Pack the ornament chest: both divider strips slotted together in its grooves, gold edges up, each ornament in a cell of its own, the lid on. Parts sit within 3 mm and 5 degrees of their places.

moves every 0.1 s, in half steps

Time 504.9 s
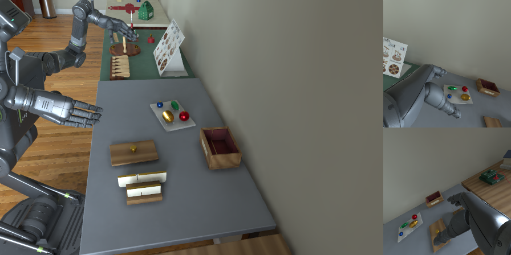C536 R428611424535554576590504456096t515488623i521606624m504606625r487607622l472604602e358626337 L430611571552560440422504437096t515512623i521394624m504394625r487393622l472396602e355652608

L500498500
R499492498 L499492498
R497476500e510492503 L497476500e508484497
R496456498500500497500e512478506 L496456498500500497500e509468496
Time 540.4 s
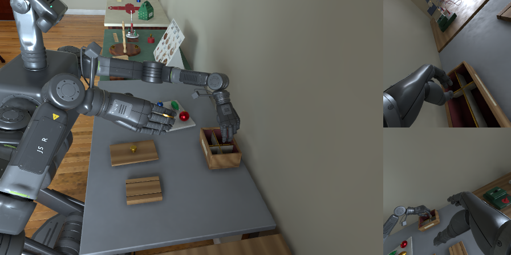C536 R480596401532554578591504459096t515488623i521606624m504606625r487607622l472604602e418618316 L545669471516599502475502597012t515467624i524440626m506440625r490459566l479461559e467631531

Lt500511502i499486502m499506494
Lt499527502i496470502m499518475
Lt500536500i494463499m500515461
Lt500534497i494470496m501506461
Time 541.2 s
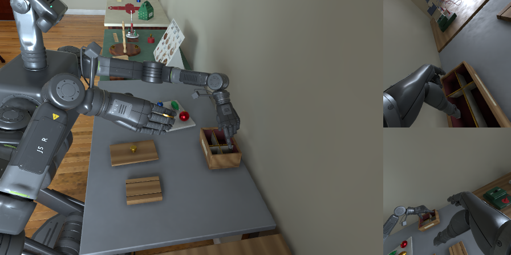C536 R480596401532554578591504459096t515488623i521606624m504606625r487607622l472604602e418618316 L545669471516599502475502597071t515512623i516395624m506457576r490459566l479461559e467631531

L492494513502504499500t500491501i499505501m500499498e497492512
L480492533503512500500t500489501i499511501
L466492558504522502500t500487501i499511501
L455490576505530504500t500488500i500512500
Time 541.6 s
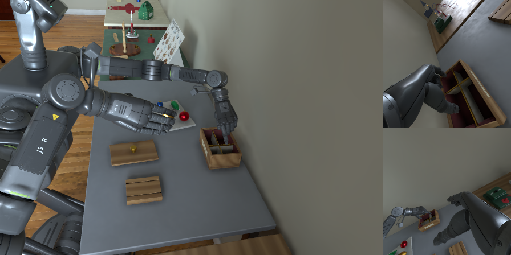C536 R480596401532554578591504459096t515488623i521606624m504606625r487607622l472604602e418618316 L542669476516599503482500598055t515501624i515405625m506456574r490459566l479461559e466631535

L449490588506534505500t500488500i500512500
L444488592506536505500t500488500i500512500
L442490593508538507500t500488500i500512500
L442492596509540506500t500489500i500512500e472488549
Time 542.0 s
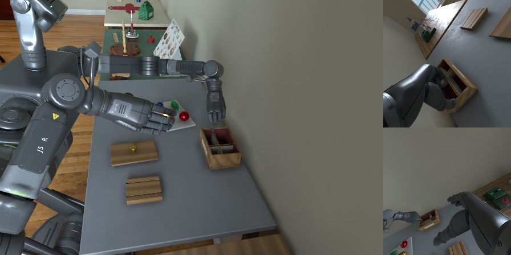C536 R480596401532554578591504459096t515488623i521606624m504606625r487607622l472604602e418618316 L532667494514599504506495600033t515486625i515420625m506456574r490459566l479461559e461630545

L442494596508540504500t500491500i500512500e472486549
L440496597508540504500t500492500i500512500
L440498597510538503500t500491500i500505500
L442500596510538503500t500497500i500505500
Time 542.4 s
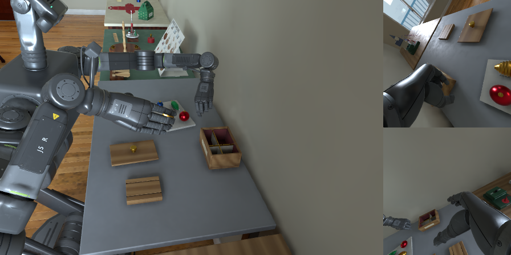C536 R480596401532554578591504459096t515488623i521606624m504606625r487607622l472604602e418618316 L521666512513599506532490594015t515475625i515433626m506456574r490459566l479461559e455628555

L442504596510538503500t500496500i500502500
L441508594510540503500t501497499i501506499
L439510595510540500500t500498500i500501500
L441510594510538500500t500499500
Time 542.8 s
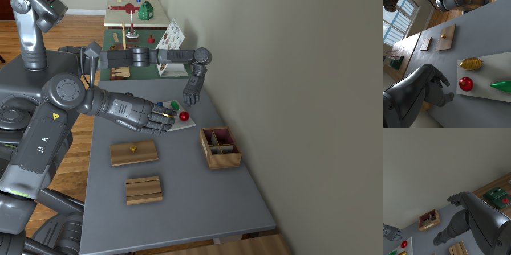C536 R480596401532554578591504459096t515488623i521606624m504606625r487607622l472604602e418618316 L510668531515599508555485582009t515471624i516437625m506456574r490459566l479461559e448628563

L440512597510538500500e454488542
L441516594510538500500
L441518594509538498500
L441520591509538498500
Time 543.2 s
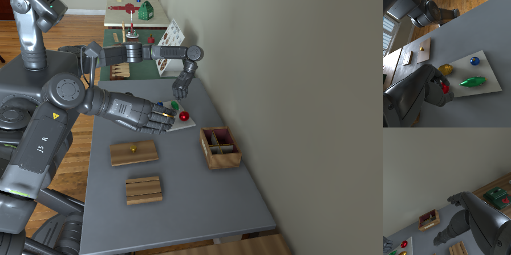C536 R480596401532554578591504459096t515488623i521606624m504606625r487607622l472604602e418618316 L501670547518598510572480567010t515471624i515436626m506456574r490459566l479461559e438626571

L444522589509536498500
L448522581508534497500
L459522566506528498500
L470518547506520498500
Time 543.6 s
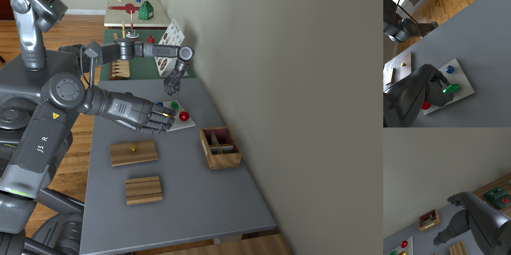C536 R480596401532554577591504459096t515488623i521606624m504606625r487607622l472604602e418618316 L491675564522597510585476547010t515471624i515436626m506456574r490459566l479461559e428625577

L483514528504512499500
L491506512
L497502502
hold
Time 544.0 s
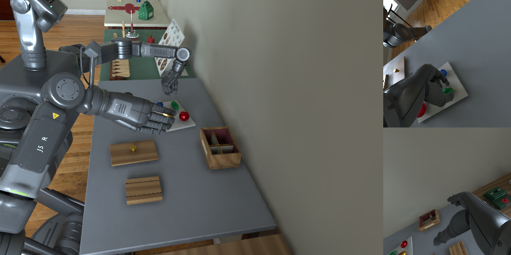C536 R480596401532554577591504459096t515488623i521606624m504606625r487607622l472604602e418618316 L487678569523597511588474540010t515471624i515436626m506456574r490459566l479461559e425625579

hold
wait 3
L502498499
L502498496
hold
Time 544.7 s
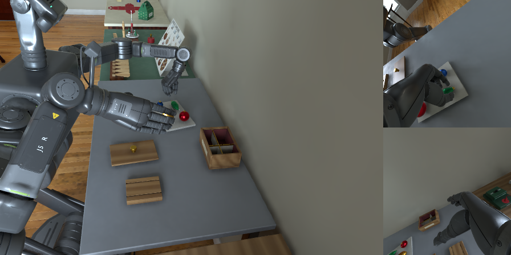C536 R480596401532554577591504459096t515488623i521606624m504606625r487607622l472604602e418618316 L488678569523597511588474540010t515471624i515436626m506456574r490459566l479461559e426625578

hold
hold
L499510498
L497522500
L496532498
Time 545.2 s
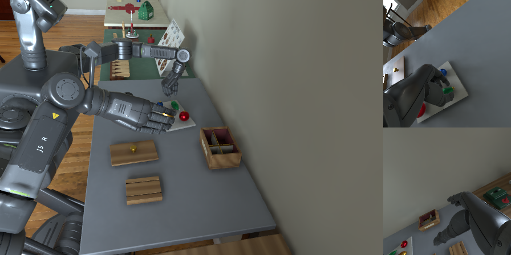C536 R480596401532554577591504459096t515488623i521606624m504606625r487607622l472604602e418618316 L488679569523597511588474540010t515471624i515436626m506456574r490459566l479461559e425626578

L496534498
L498532497
L499528498
L499520498
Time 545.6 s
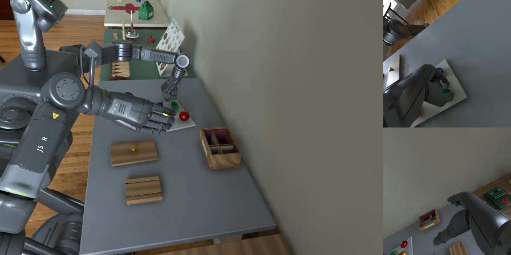C536 R480596401532554577591504459096t515488623i521606624m504606625r487607622l472604602e418618316 L487686569523597511588474540010t515471624i515436626m506456574r490459566l479461559e425628578

L499512498
hold
L500500500499500498500
hold
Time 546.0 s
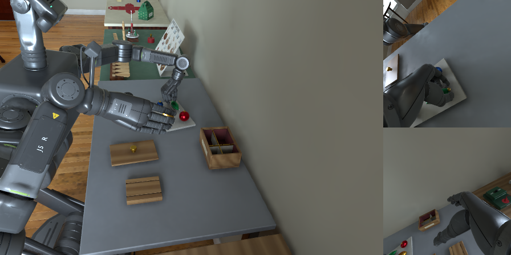C536 R480596401532554577591504459096t515488623i521606624m504606625r487607622l472604602e418618316 L487688569523597510588474540010t515471624i515436626m506456574r490459566l479461559e425629578

hold
hold
Lt500495500i500506500
hold
Lt500495500i501506500
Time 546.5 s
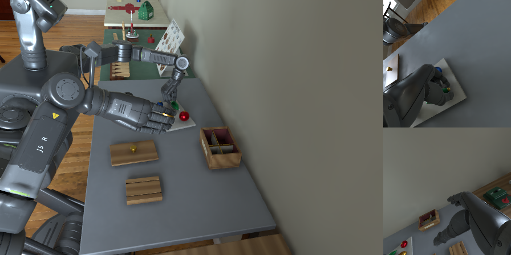C536 R480596401532554577591504459096t515488623i521606624m504606625r487607622l472604602e418618316 L487688569524597510588474540004t515467625i515440626m506456574r490459566l479461559e425629578

Lt500495500i501506500
Lt500495500i501506500
Lt500495500i501506500
Lt500496498i500505498
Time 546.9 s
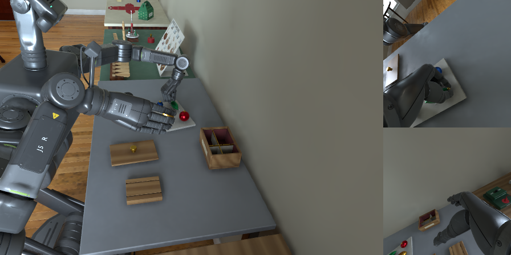C536 R480596401532554577591504459096t515488623i521606624m504606625r487607622l472604602e418618316 L487688569524597510588474540000t515464625i516444627m506456574r490459566l479461559e425629578

Lt501492497i501509496m500500497r500500498l500500498
Li501507497r500500497
Li501504498m500500497l501500497
Li500503498m500500497r500500497
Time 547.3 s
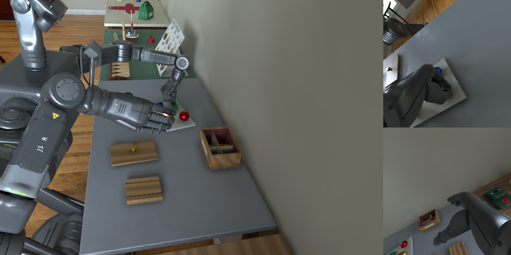C536 R480596401532554577591504459096t515488623i521606624m504606625r487607622l472604602e418618316 L487688569524597510588474540000t515466625i517448626m506456571r490459563l479461557e425629578

Lm500500497r500500497l501500497
hold
L500496497i501503498m500500497r500500497l500500498
L502486496501496502500
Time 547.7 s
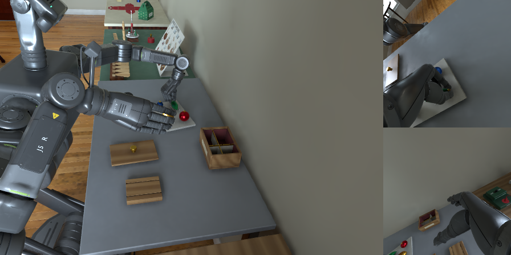C536 R480596401532554577591504459096t515488623i521606624m504606625r487607622l472604602e418618316 L487688569524597510588474540000t515466625i517448626m506456568r490460560l480461554e425629578

L503474490501492502500i501503498m500500497r500499498l500499499
L509462478504482502500e515486496
L517458462505472504500
L529458446508456507500t502490497i500503498m500499499r499499499l500499499
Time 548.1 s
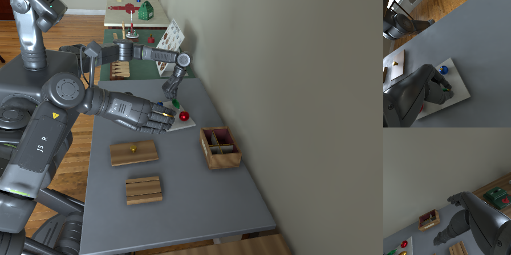C536 R480596401532554577591504459096t515488623i521606624m504606625r487607622l472604602e418618316 L489683566522597514585474547000t515466625i517448626m506456565r491459558l479460553e427627577

L535462434508444511500
L539462426510436513500
L543462423510434513500
L543464423508434514500
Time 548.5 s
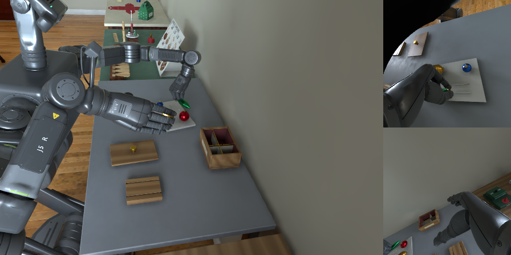C536 R480596401532554577591504459096t515488623i521606624m504606625r487607622l472604602e418618316 L495676554507597525564476573000t515466625i517448626m506455564r490458558l479459552e438627571

L543466423506432515500
L541468424505432514500
L542470426504432515500e544492462
L542472426502432516500e540492463
